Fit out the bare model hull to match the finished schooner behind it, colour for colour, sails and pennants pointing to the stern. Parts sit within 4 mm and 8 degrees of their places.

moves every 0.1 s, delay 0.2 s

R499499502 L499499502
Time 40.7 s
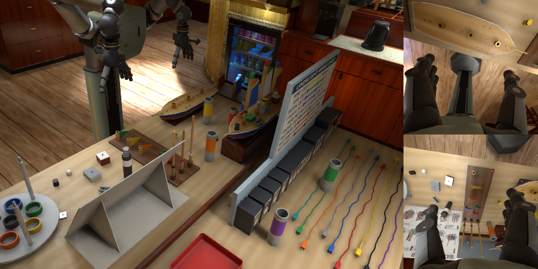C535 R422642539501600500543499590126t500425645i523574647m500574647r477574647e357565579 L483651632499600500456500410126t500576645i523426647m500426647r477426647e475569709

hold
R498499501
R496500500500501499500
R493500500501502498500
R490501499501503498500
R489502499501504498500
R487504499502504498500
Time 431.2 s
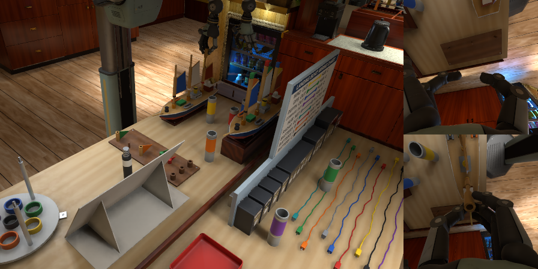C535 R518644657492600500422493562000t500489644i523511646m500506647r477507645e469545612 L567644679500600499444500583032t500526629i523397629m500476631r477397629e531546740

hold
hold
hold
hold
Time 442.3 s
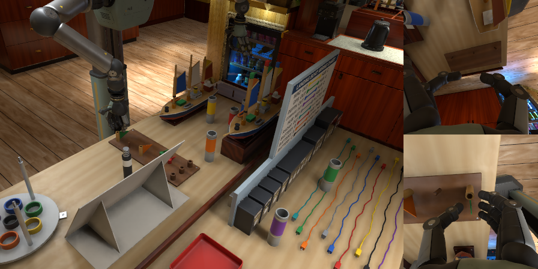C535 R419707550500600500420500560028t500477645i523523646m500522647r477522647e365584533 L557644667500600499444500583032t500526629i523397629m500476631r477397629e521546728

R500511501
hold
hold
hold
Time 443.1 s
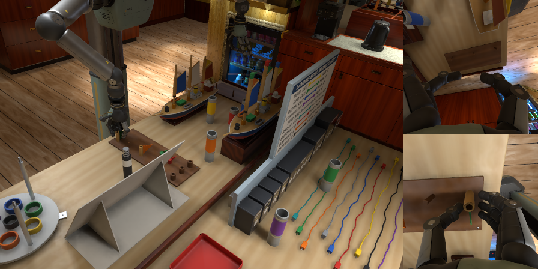C535 R419714549500600500420500559026t500477645i523522646m500522647r477521647e369588533 L557644667500600499444500583032t500526629i523397629m500476631r477397629e521546729

Rt500505500i500496500m500495500r500495500
Rt500505500i500496500m500495500r500495500
Rt500505500m500495500r500495500
Rt500505500i500496500m500495500r500495500
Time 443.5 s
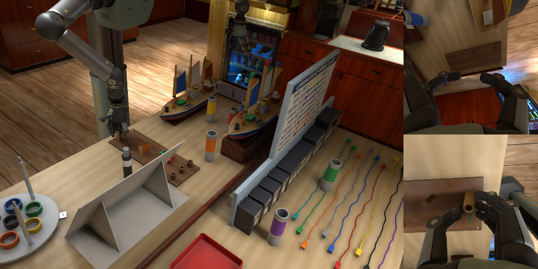C535 R419714549500600500420500559017t500482645i523519646m500516647r477516647e369588533 L557644667500600500444500583032t500526629i523397629m500476631r477397629e521546728

Rt500505500i500496500m500495500r500495500
Rt500505500i500496501m500495500r500495500
Rt500505500i500496500m500495500r500495500
Rt500503500i500495500m500495500r500495500
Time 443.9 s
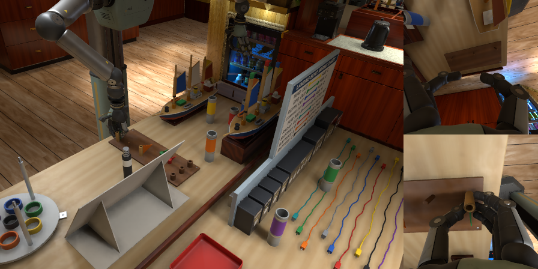C535 R419714549500600500420500559004t500488645i523514646m500510647r477510647e369588533 L557644667500600500444500583032t500526629i523397629m500476631r477397629e521546728

Rt500503498i500499499m500499499r500499499
Rt500506496i500498498m500498498r500498498
Rt500509495i500496498m500497498r500498498
hold
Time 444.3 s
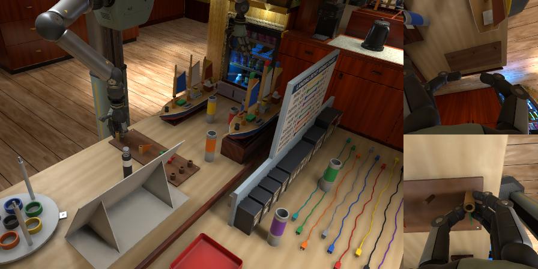C535 R419714549500600500420500559000t500489645i523512647m500507647r477507647e369588533 L557644667500600500444500583032t500526629i523397629m500476631r477397629e521546728

Rt500508497r500497499
R499497501
R499489501
R499480501
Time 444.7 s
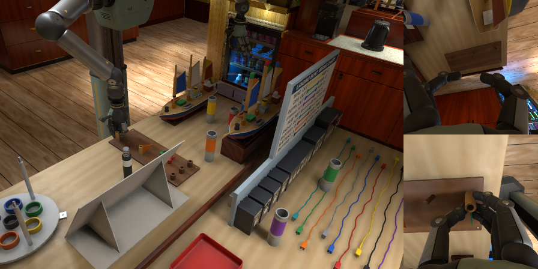C535 R419714549500600500420500559000t500490644i523512646m500507646r477507646e369588533 L557644667500600500444500583032t500526629i523397629m500476631r477397629e521546728

R500476501
R500476501
R499485501500501500500
hold
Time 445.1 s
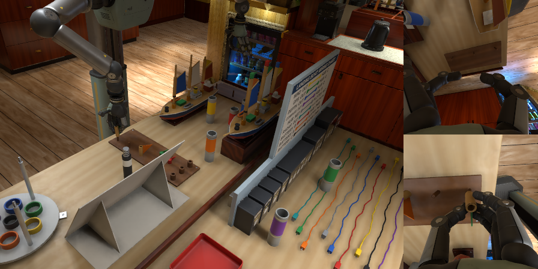C535 R419706549500600500420500559000t500491644i523512647m500507646r477507646e365585533 L557644667500600500444500583032t500526629i523397629m500476631r477397629e521546729

hold
hold
R513491504
R527482508
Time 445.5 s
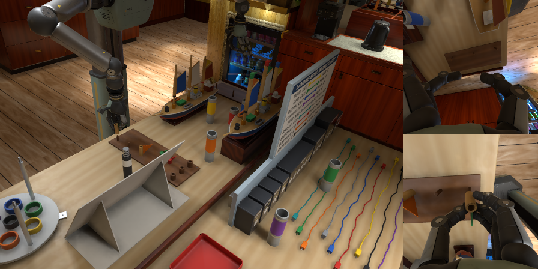C535 R419704549500600500420500560000t500491644i523512647m500507646r477507646e363584533 L557644667500600500444500583032t500526629i523397629m500476631r477397629e521546728

R538475512501500501500
R543472513
R546471513500500501500t500507497i500495498
R546471514500500501500
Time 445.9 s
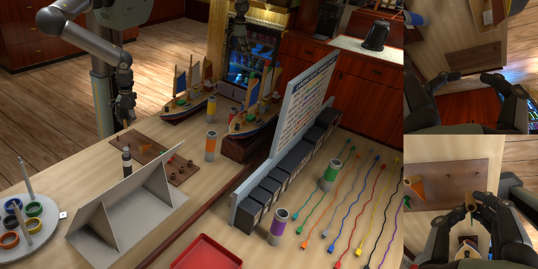C535 R431696553500600501420499560000t500491644i523512647m500507646r477507646e371583532 L556644667500600500444500583032t500526629i523397629m500476631r477397629e521546728

R545470514500500501500e548487502
R545470513500500501500e549485504
R545470513500500501500
R545471515
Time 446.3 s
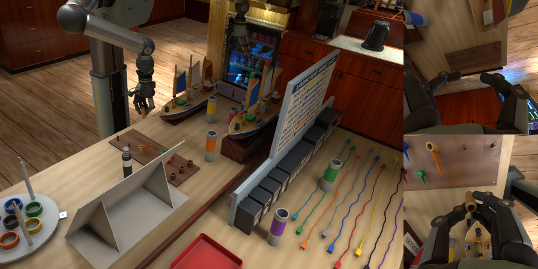C535 R451683559498600501420498560000t500491644i523512647m500507646r477507646e390579532 L557644667500600500444500583032t500526629i523397629m500476631r477397629e521546728

R544470517500500501500e547478514
R541470519e546468518
R539468524500500501500e543467521
R535467529e540471524
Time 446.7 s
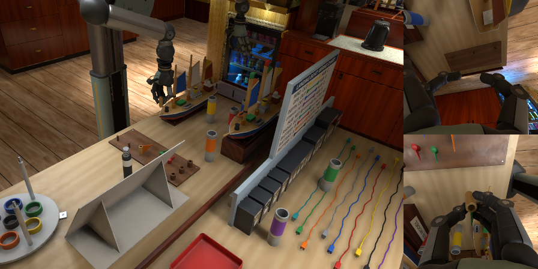C535 R468672564497600501420497560000t500491644i523512647m500507646r477507646e409572536 L557644667500600500444500583032t500526629i523397629m500476631r477397629e521546729

R530467533501500501500e535472525
R526468536e532476526
R521469540e529475528
R517469543500500501500e526477528
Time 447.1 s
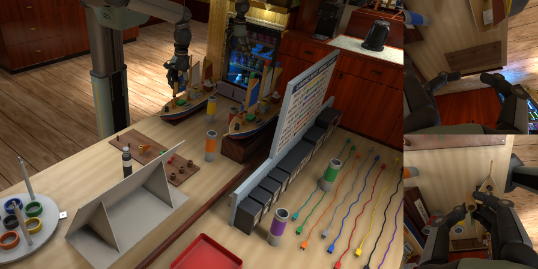C535 R486657579495600502420495560000t500491644i523512647m500507646r477507646e426558546 L557644667500600499444500583032t500526629i523397629m500476631r477397629e521546729

R513470545e523475530
R511470546e521474532
R510470546501500501500e519479531
R510471546e517479534
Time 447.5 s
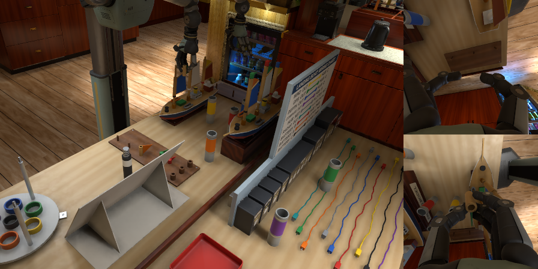C535 R492645595494600502420494560000t500491644i523512647m500507646r477507646e436547559 L557644667500600500444500583032t500526629i523397629m500476631r477397629e521546729

R511471546e516477538
R511473546t500506497i500494497e516483537
R511478547501500501500e518492536
R510486545e519498536
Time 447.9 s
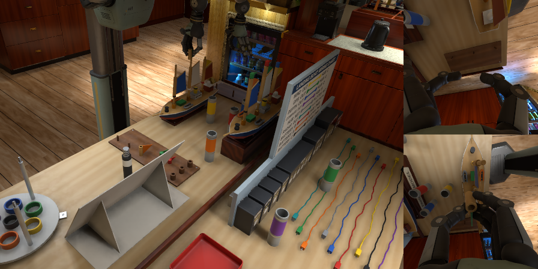C535 R498631618493600502420493560000t500491644i523512646m500507646r477507646e443536574 L557644667500600499444500583032t500526629i523397629m500476631r477397629e521546729

R507501533
R504513520
R501512509
hold
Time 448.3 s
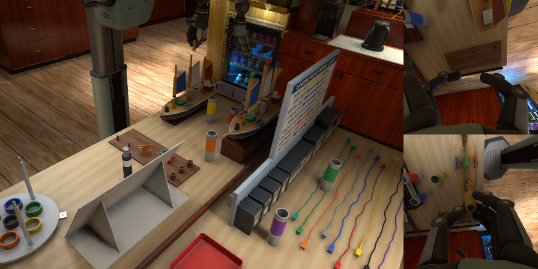C535 R502628635491600503420491560000t500490644i523512646m500507646r477507646e450534588 L557644667500600499444500583032t500526629i523397629m500476631r477397629e521546729

hold
hold
hold
hold
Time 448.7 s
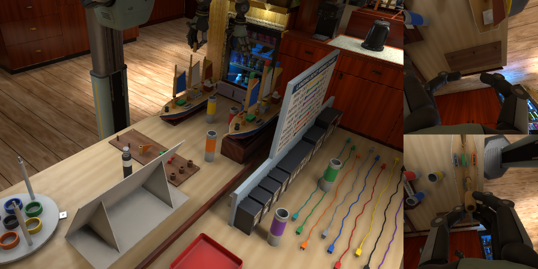C535 R503630637492600503420491560000t500490644i523512646m500507646r477507646e452536589 L557644667500600499444500583032t500526629i523397629m500476631r477397629e521546728

R498500499
R497500498
hold
hold
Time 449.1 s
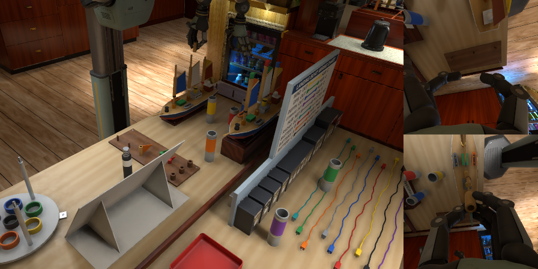C535 R502630637492600503420491560000t500490644i523512646m500507646r477507646e452536589 L557644667500600499444500583032t500526629i523397629m500476631r477397629e521546729

hold
hold
R495500496500501500500
R491501493500502499500
R490502493
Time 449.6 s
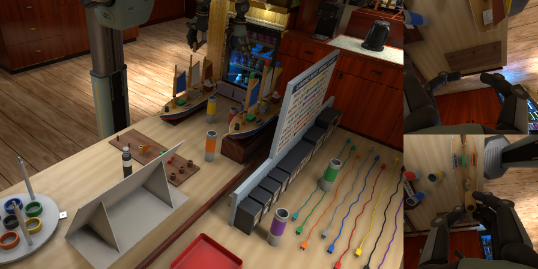C535 R502630636492600503420491560000t500490644i523512646m500507646r477507646e452536588 L557644667500600499444500583032t500526629i523397629m500476631r477397629e521546729

R492502494
R495502496500501500500
R497502498
R498503499
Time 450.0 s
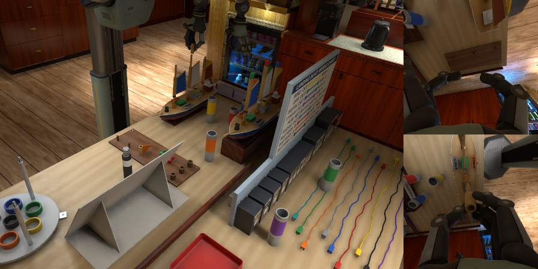C535 R500631634493600504421492561000t500490644i523512646m500507646r477507646e450536584 L557644667500600499444500583032t500526629i523397629m500476631r477397629e521546729

R498504500
R498504500
R497503499
R498503499
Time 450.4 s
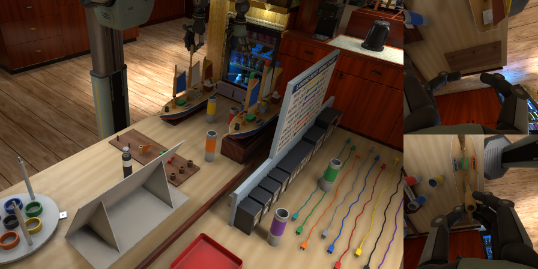C535 R499633633492600503422492562000t500490644i523512646m500507646r477507646e450537584 L557644667500600499444500583032t500526629i523397629m500476631r477397629e521546729

R498503500
R498502500
hold
hold
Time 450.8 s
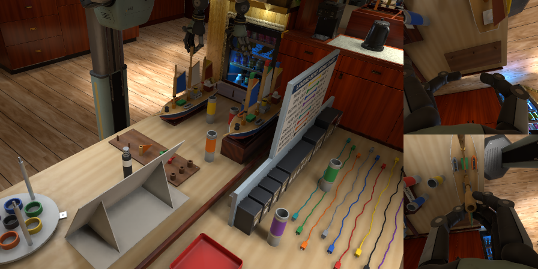C535 R499635633492600504422492562000t500490644i523512646m500507646r477507646e451538584 L557644667500600499444500583032t500526629i523397629m500476631r477397629e521546729

R498508499
R498518499
R498525499
R498527499500499499500
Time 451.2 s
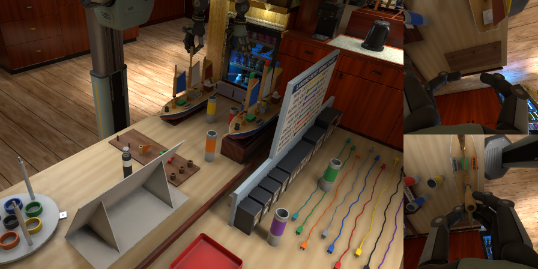C535 R499637633492600503422492562000t500490644i523512646m500507646r477507646e451539583 L557644667500600499444500583032t500526629i523397629m500476631r477397629e521546729

R498523499
R498516500
R498508500
hold
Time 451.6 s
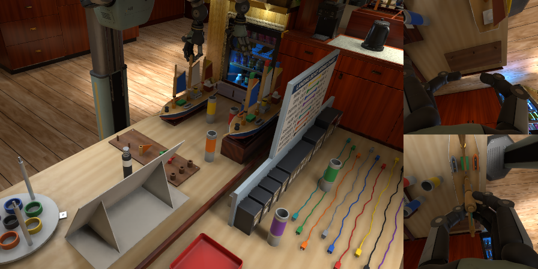C535 R499648633493600504421492561000t500490644i523512646m500507646r477507646e454546583 L557644667499600499444500583032t500526629i523397629m500476631r477397629e521546729

hold
R498500499t500503499i500498499m500498499r500499499
Rt500501500i500499500m500499500r500499500
Rt500499500i500501500m500501500r500501500
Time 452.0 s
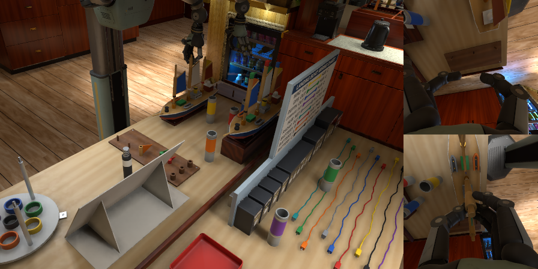C535 R499650633493600504421492561000t500490644i523512646m500507646r477507646e454547583 L557644667500600499444500583032t500526629i523397629m500476631r477397629e521546729

Rm500501500r500501500
Rt500499500i500501500m500502500r500502500
Rt500499500i500501500
Rt500494500i500505500m500505500r500505500
Rt500489500i500510500m500510500r500510500
Rt500488500i500511500m500512500r500512500
